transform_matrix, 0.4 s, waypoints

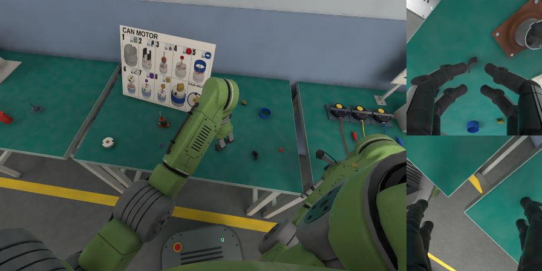R 236 -444 43, 2 0 -100, 54 -84 1, 126, tips 18 -74 147, 18 74 147, -18 74 147, -18 -74 147. L 438 -114 102, 9 -6 -99, 87 50 5, 23, tips 18 22 146, 18 -18 145, -18 -18 145, -18 18 145. Base. Camera 100 -11 691, 52 -8 -85, -15 -99 0
right matrix: 0.842 0.539 0.018 0.236 0.539 -0.842 0.003 -0.444 0.016 0.007 -1.000 0.043; gripper: 0.126; thumb: 0.018 -0.074 0.147; index: 0.018 0.074 0.147; middle: -0.018 0.074 0.147; ring: -0.018 -0.074 0.147
left matrix: -0.493 0.866 0.088 0.438 0.865 0.498 -0.062 -0.114 -0.098 0.045 -0.994 0.102; gripper: 0.023; thumb: 0.018 0.022 0.146; index: 0.018 -0.018 0.145; middle: -0.018 -0.018 0.145; ring: -0.018 0.018 0.145
base: 0.000 0.000 0.000

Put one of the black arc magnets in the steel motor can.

right matrix: 0.842 0.539 0.018 0.236 0.539 -0.842 0.003 -0.444 0.017 0.007 -1.000 0.043
left matrix: -0.060 0.998 0.012 0.446 0.998 0.060 -0.010 -0.137 -0.011 0.012 -1.000 0.081; gripper: 0.026; thumb: 0.018 0.021 0.147; index: 0.018 -0.021 0.147; middle: -0.018 -0.021 0.147; ring: -0.018 0.021 0.147
